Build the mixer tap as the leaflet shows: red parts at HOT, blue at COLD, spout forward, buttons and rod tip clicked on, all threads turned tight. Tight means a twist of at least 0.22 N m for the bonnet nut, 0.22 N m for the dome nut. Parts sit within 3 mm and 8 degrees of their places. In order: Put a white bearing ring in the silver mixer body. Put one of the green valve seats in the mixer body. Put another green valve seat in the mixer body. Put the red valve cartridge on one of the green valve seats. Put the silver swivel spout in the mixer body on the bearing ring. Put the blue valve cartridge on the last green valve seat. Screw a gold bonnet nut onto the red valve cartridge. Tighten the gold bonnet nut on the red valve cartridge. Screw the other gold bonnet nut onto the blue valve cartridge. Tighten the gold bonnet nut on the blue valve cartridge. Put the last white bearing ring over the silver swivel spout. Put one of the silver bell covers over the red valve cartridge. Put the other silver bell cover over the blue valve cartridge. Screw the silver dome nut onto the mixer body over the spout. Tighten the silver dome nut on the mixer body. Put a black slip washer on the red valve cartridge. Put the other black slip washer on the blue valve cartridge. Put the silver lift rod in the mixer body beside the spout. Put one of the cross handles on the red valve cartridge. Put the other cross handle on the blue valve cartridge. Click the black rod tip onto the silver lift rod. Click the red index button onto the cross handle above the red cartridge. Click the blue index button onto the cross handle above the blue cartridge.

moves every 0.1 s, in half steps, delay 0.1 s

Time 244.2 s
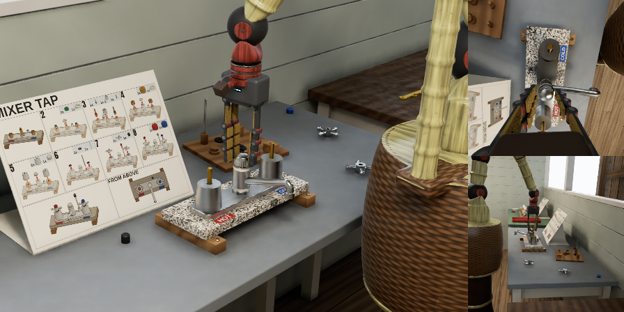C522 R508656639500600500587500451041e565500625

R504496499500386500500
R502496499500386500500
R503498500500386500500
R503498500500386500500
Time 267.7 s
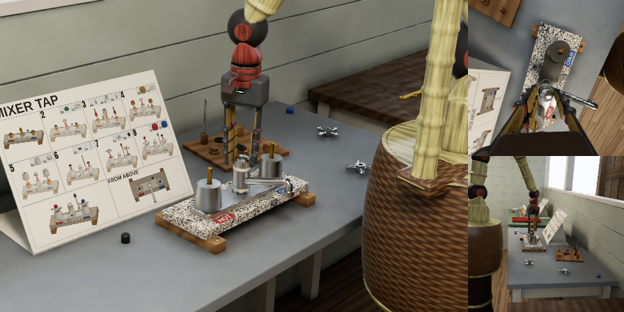C522 R508657640500600499593500463040e565501626

hold
hold
hold
hold
R504474502
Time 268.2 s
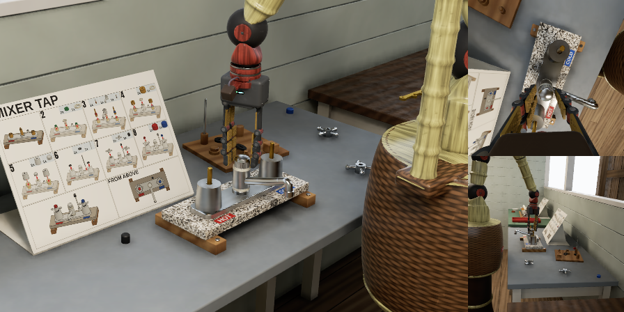C522 R508657639500600500593499463043e565501626

R503450500
R501420504
R500410513
R495430549500502500500
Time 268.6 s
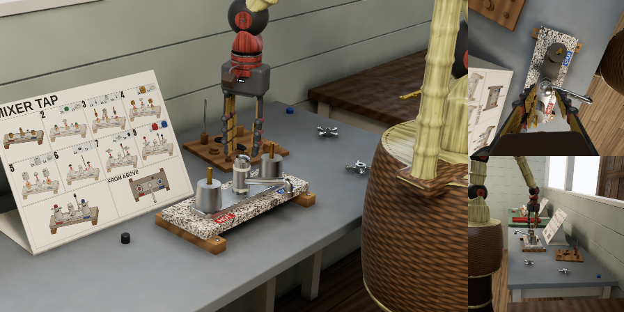C522 R508649639500600500593500462042e571497624

R489466586502504499500
R485492609500506497500
R485498615500508500500
R487498614500510500500
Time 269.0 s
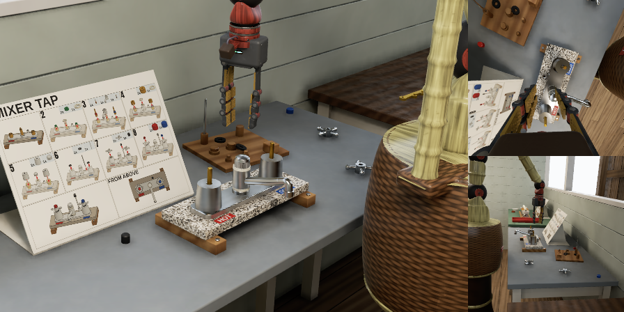C522 R506640654500600500592500460042e573495629

R490496611503510500500
R490496611503510500500
R487498611503510500500
R487498614503510500500
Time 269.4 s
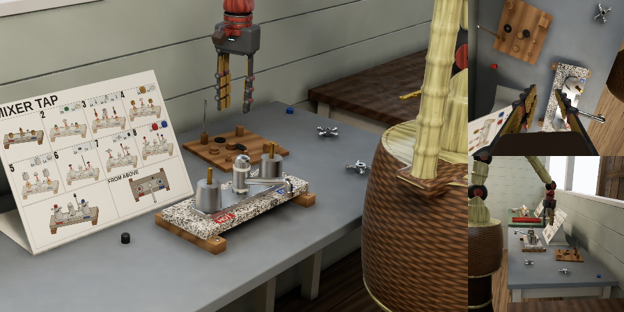C522 R503639678500600499589499454042e569499640

R485498615503510500500
R487498614503510500500
R487500611501510502500
R487498611501510502500
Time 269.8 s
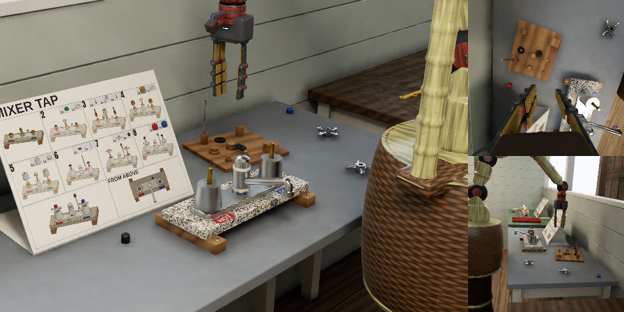C522 R500640701501600499585499448042e565505652

R487498611503510500500
R487498614503508500500
R487504608503508500500
R490530584
